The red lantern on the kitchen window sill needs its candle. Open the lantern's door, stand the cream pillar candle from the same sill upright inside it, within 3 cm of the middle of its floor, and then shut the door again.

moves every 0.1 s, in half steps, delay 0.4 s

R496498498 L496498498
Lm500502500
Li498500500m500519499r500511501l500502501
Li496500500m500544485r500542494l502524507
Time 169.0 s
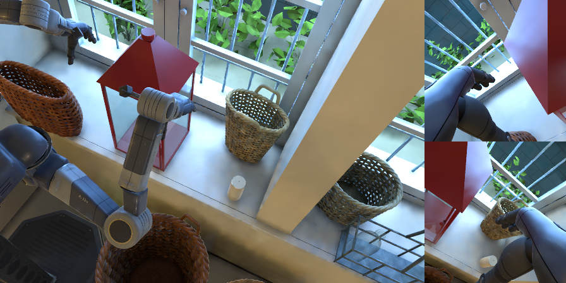C556 R492710403500600500541500591096t515488623i521606624m504606625r487607622l472604602e470712325 L414711470500600500459500409096t515512623i521394624m504394625r487393622l472396602e330676471

Li495500500m502555462r502563467l506554496
Lm502541456r503550448l507561468
Li498500500m502517469r502523457l505538455
Ll501511465
Lm500501494l500500486
Rt500501500i500499500m500499500r500499500 Lt500499500i500501500m500500496r500499495l500499494
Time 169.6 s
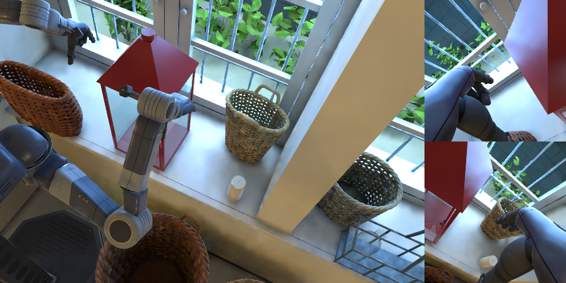C556 R492710403500600500541500591096t515488623i521606624m504606625r487607622l472604602e470712325 L414711470500600500459500409073t515512623i516395624m505453591r489457590l477451597e330676471

R501498498502502501500t500509501i500491501m500491500r500491500l500493504 L500498496501502498500t500491501i500509501
R510500498504506502500t500507502i500494502m500496500r500493500l500495503 L503498493503504499500t500487501i500511501
R525500494507512503500t500520503i500489502m500492500r500492500l500494503 L511496485507506499500t500485501i500515501
R540502490513520506500t500505500i500496500 L520492476512510497500t500487500i500514500e523502493
R552502489517526506500t500500499i500499499m500495500r500496500l500497501 L529490467516514494500t500487500i500513500e531514495
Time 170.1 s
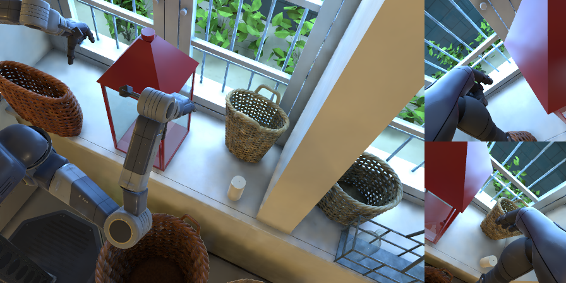C556 R492710403499600500542500591096t515491624i521602625m504604625r487604622l472603603e470712325 L414711470500600500458500409067t515509624i516398625m506456575r490460567l478461561e330676471

R560504488519528507500t500495498i500501499m500497500 L535488459520518494500t500486500i500512500e535510490
R562504489520530509500t500511501i500495501m500495500 L538488456522520495500t500487500i500512500e536498484
R563504487520530509500t500501500i500501500m500499500 L540486457523520493500t500490500i500512500e537498482
R563504487520532509500t500497500i500501500l501498501 L540486457521520492500t500491500i500505500e540514485
R560506488520532509500t500493499i500502499 L538488456520520494500t500498500i500504500e541514484
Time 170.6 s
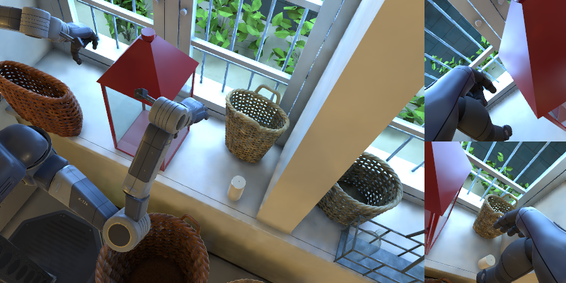C556 R504711401495599513558492581081t515499625i521595626m504595625r488595622l472596606e468717324 L421709463504599512449513415034t515487624i516420625m506456575r490460566l478461560e336677469

R555514490521530507500l501499501 L538488456523520493500t500497500i499503500
R552524489521530507500l500501500 L541488455523520493500t500497499i500504499
R547534489520532509500l500502499 L541486455523520493500t501486497i501514497m500500497r500500498l501499498e534506478
R544542490518532508500 L540486457523522493500t500496499i500504499m500500499r500500499l501500499e539524483
R539548492519532507500 L538488456520522494500t501490498i501510498m500500498r500500498l500500498
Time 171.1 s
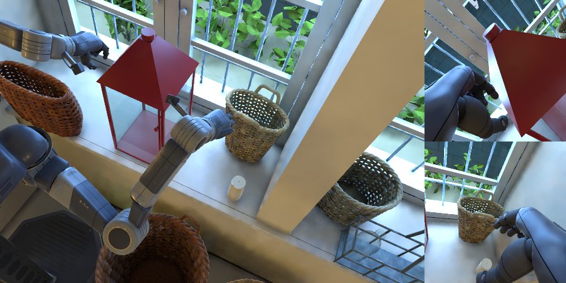C556 R522713400493594534580485558080t515499625i521594626m504594625r488595622l473594607e467722324 L434706452514594531435532431018t515476624i515431625m506456574r490460566l478461560e346678464

R538550493521532507500e482544501 L538490456521520492500t499506502i499493502m500500502r500500501l500500501
R537550491520530509500 L540488457523520493500l500500501e528504478
R538550489520530509500 L540486457523520493500e530510479
R539550492520532509500 L540488457521520492500e528518482
R538550493520532509500 L539490459521522492500e526516481
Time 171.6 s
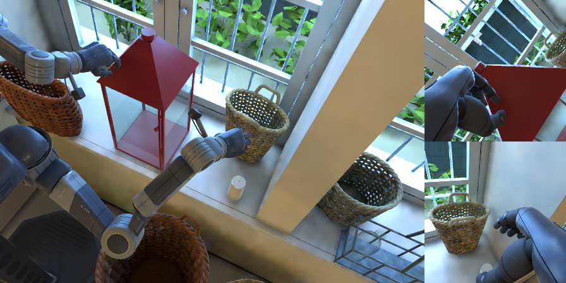C556 R535725398498585553595485529080t515499624i521594625m504594625r488595622l473593608e463734324 L446702441526585546426549453003t516466623i516441624m506457573r490460565l478461558e355680458

R537550495518530508500 L537490458522522495500e523510480
R536550493519530507500 L536488460523520493500e522514481
R535546492519530507500 L533490462519518493500e521516483
R532542493518528508500 L528492469516516494500
R522532495513520506500 L520492476513512495500
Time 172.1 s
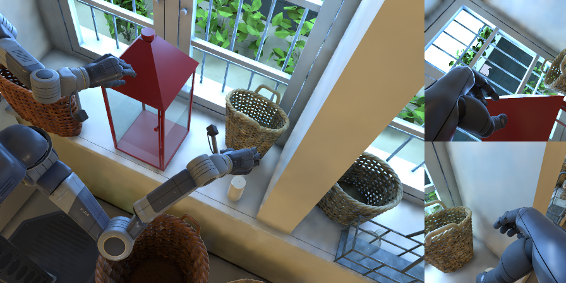C556 R548740397509573568600492495080t515499624i521594625m504594625r488595622l473593608e459744327 L460698429542570557422561483014t515473625i515433626m506456575r490460566l479461559e362682453

R512520497507512503500 L511494485508508497500
R505508498504508502500 L503496493
R501502498502504501500 L497498497
hold
hold
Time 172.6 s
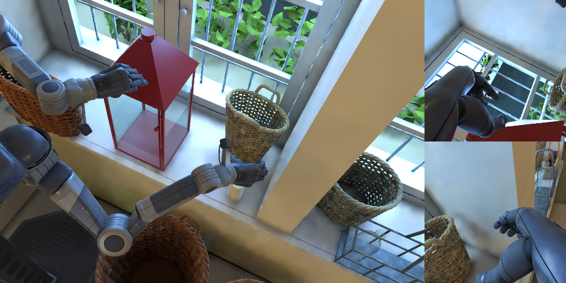C556 R556749395518565574597499476080t515499624i521594625m504594625r488595622l473593608e457751332 L467697422551562560423564499014t515473625i515433626m506456575r490460566l479461559e365684449

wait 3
R494494499 L495496497
L493496497
hold
L496498500
hold
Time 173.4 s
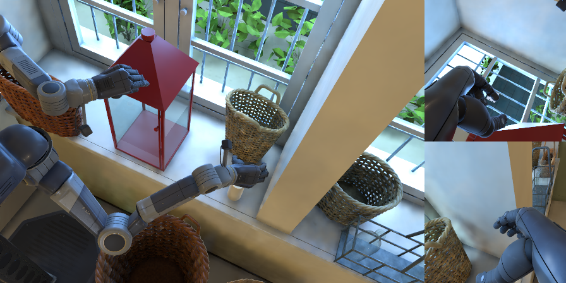C556 R556749395519565574597500475080t515499624i521594625m504594625r488595622l473593608e457751332 L467696422551562560424565499014t515473625i515433626m506456575r490460566l479461559e365684449

hold
R496502498 L496504498
R496512498e502514501 L496512498e501514498
R496522498e502526501 L496522498e501526498
R496530498e502532501 L496530498e501536498
R498536499e502536501 L496538498e503540499
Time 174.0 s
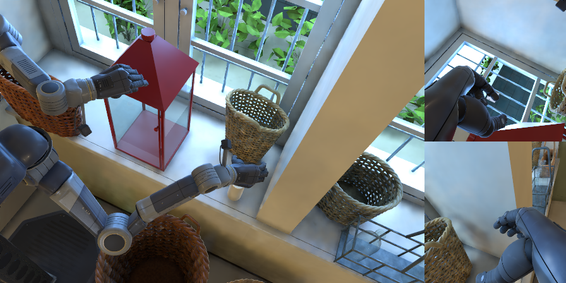C556 R556749395519565574597500475080t515499624i521594625m504594625r488595622l473593608e456751332 L467697422551562560424565499014t515473625i515433626m506456575r490460566l479461559e365684449

R498546499e499544502 L496548498e503546499
R496550500e498546504 L496552498e503548499
R496542500e499544502 L496544498e503544499
R496536498e502540501 L496538498e501542498
R496536498e502540501 L496538498e501542498
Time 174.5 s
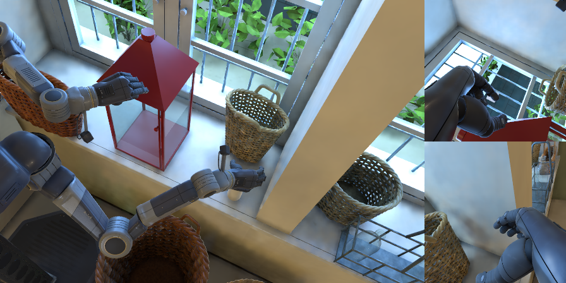C556 R556759395519565574597500475080t515499624i521594625m504594625r488595622l473593608e456761332 L467707422551562560424565499014t515473625i515433626m506456575r490460566l479461559e365694449

R498538499e502540501 L496540498e501542498
R498540499e502540501 L496540498e501544498
R498542499e502542501 L498542499e503544499
R496538498e502542501 L497540501e501544498
R496538498e502542501 L496540500e501544498
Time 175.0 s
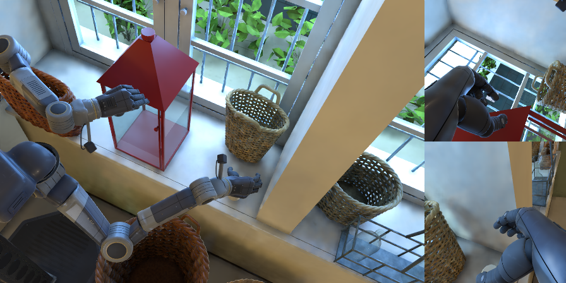C556 R556771395519565574597500475080t515499624i521594625m504594625r488595622l473593608e456773332 L467719422551562560424565499014t515473625i515433626m506456575r490460566l479461559e365705449

R496540498e502542501 L496540498e501544498
R498542499e502542501 L496542498e503544499
R498542499e501542503 L496542498e503544499
R497540501e501540503 L496540498e503544499
R496536500e502538501 L496536498e501540498
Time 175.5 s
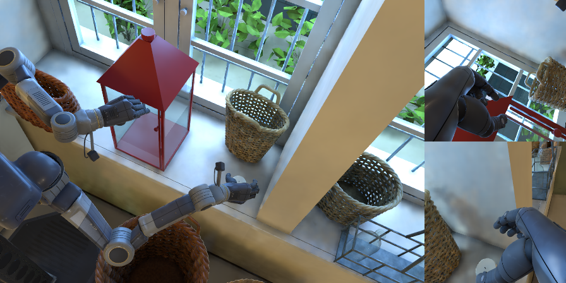C556 R556784395519565574597500475080t515499624i521594625m504594625r488595622l473593608e456785332 L467732422551562560424565499014t515473625i515433626m506456575r490460566l479461559e365717449

R496536498e502540501 L496538498e501540498
R496536498e502540501 L496538498e501542498
R498538499e502540501 L498538499e501542498
R498538499e502540501 L498540499e501542498
R498540499e502540501 L496540498e501544498
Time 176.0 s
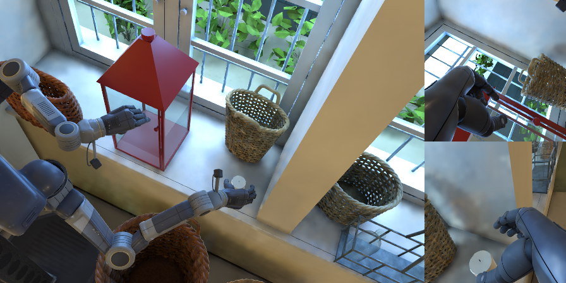C556 R556796395519565574597500475080t515499624i521594625m504594625r488595622l473593608e456796332 L467743422551562560424565499014t515473625i515433626m506456575r490460566l479461559e365728449

R498538499e502540501 L496538498e500544500
R496532498e503538499 L496534500e501540498
R496524498e504532500 L497526501e501534498
R498514499e504520500 L498516499e501522498
Le501510498
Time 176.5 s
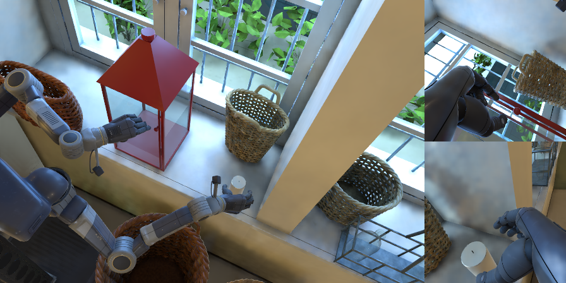C556 R556806395519565574597500475080t515499624i521594625m504594625r488595622l473593608e456807332 L467753422551562560424565499014t515473625i515433626m506456575r490460566l479461559e366740449

L496500498
R496500500
hold
hold
R500504504 L499502502500504500500
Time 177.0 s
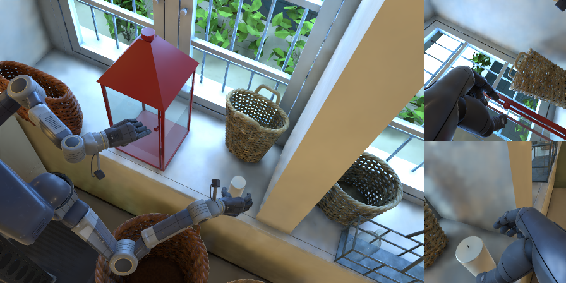C556 R556810395519565574597500475080t515499624i521594625m504594625r488595622l473593608e457812332 L467757422551562560424565499014t515473625i515433626m506456575r490460566l479461559e365745449

R502510510 L501502507501508498500
R504518520 L507504514501514498500
R506526529 L512508521500520500500
R509534537 L519512526500526500500
R511536543 L521514530500530500500
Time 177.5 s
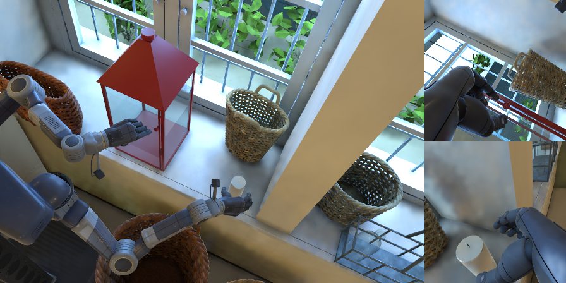C556 R556812397519565574597500475080t515499624i521594625m504594625r488595622l473593608e457813333 L468758423554561558424565503014t515473625i515433626m506456575r490460566l479461559e364745450

R510534540 L518510528500528500500
R507530532 L514508522501524498500
R505520522503502499500 L510506516501518498500
R502512514 L504502511500512500500
Re504496502 L501500503
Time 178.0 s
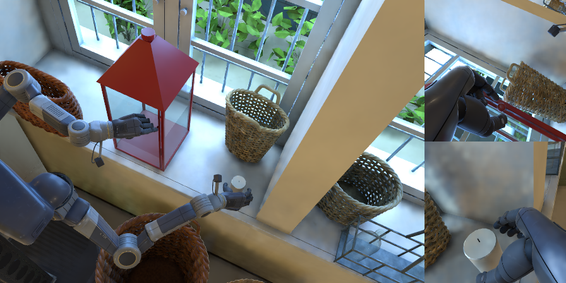C556 R559821408519565574597500475080t515499624i521594625m504594625r488595622l473593608e458814339 L474761430566561544427565521014t515473625i515433626m506456575r490460566l479461559e357749460

hold
hold
R498498499t500504500i500496500m500496500r500496500l499495502 L496498500t500494500i500505500
Ri500495500m500495500r500495500l499494502 Lt500493500
Rt500504500i500495500m500495500r500495500l499495501 Li500506500
